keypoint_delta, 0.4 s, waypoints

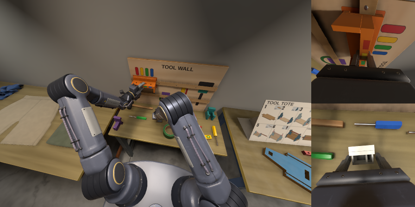R 34 740 477, 1 91 42, 100 0 -3, 77. L -92 504 620, 57 0 82, 0 -100 0, 20. Base. Camera 1548, 0 76 65, 100 0 0

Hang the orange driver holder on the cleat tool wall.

R500500500537499499463499502 L500500500500488501500512500 B500500500
